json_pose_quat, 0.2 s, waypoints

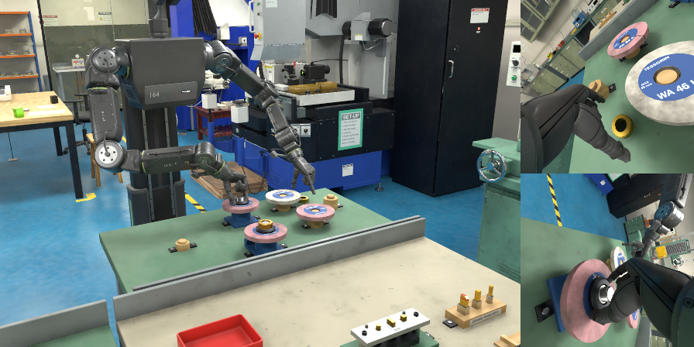R 382 109 930, 38 15 -92, -36 93 0, 35, tips 13 6 104, 12 71 105, 5 37 53, -9 36 47, -18 35 43. L 356 398 899, 0 0 -100, -98 -20 0, 60, tips 13 10 103, 13 -89 104, 5 -36 64, -8 -33 59, -18 -32 52. Base. Camera 1716 -663 1498, -80 52 -30, 55 84 -2
{"right": {"position": [0.382, 0.109, 0.930], "rotation": [0.202, -0.182, 0.962, 0.038], "gripper": 0.035, "thumb": [0.013, 0.006, 0.104], "index": [0.012, 0.071, 0.105], "middle": [0.005, 0.037, 0.053], "ring": [-0.009, 0.036, 0.047], "little": [-0.018, 0.035, 0.043]}, "left": {"position": [0.356, 0.398, 0.899], "rotation": [0.001, 0.775, -0.632, 0.001], "gripper": 0.060, "thumb": [0.013, 0.010, 0.103], "index": [0.013, -0.089, 0.104], "middle": [0.005, -0.036, 0.064], "ring": [-0.008, -0.033, 0.059], "little": [-0.018, -0.032, 0.052]}, "base": [0.000, 0.000, 0.000]}

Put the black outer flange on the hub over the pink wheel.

{"right": {"position": [0.382, 0.109, 0.929], "rotation": [0.206, -0.183, 0.961, 0.035], "gripper": 0.036, "thumb": [0.013, 0.005, 0.104], "index": [0.012, 0.072, 0.105], "middle": [0.005, 0.038, 0.053], "little": [-0.017, 0.034, 0.044]}, "left": {"position": [0.355, 0.398, 0.892], "rotation": [0.003, 0.776, -0.631, 0.002], "gripper": 0.040, "thumb": [0.013, -0.003, 0.105], "index": [0.013, -0.076, 0.106], "middle": [0.006, -0.036, 0.063], "ring": [-0.008, -0.034, 0.056], "little": [-0.018, -0.032, 0.050]}}
